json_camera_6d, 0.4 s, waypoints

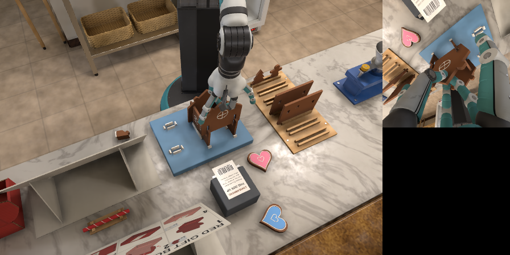R 99 -74 890, -1 51 86, -42 -78 46, 4, tips 0 -8 146, 89 -29 145, 6 9 147, -6 9 146, -89 -29 145. Base. Camera 927, -2 -55 -83
{"arm": {"position": [0.099, -0.074, 0.890], "rotation": [-0.905, 0.358, -0.228, -0.424, -0.780, 0.460], "gripper": 0.004, "thumb": [0.000, -0.008, 0.146], "index": [0.089, -0.029, 0.145], "middle": [0.006, 0.009, 0.147], "ring": [-0.006, 0.009, 0.146], "little": [-0.089, -0.029, 0.145]}, "base": [0.000, 0.000, 0.000]}

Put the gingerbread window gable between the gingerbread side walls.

{"arm": {"position": [0.100, -0.040, 0.943], "rotation": [-0.905, 0.358, -0.228, -0.425, -0.778, 0.462], "gripper": 0.024, "thumb": [0.000, 0.021, 0.123], "index": [0.089, -0.029, 0.145], "middle": [-0.010, -0.019, 0.123], "ring": [0.009, -0.016, 0.125], "little": [-0.089, -0.029, 0.145]}, "base": [0.000, 0.000, 0.000]}
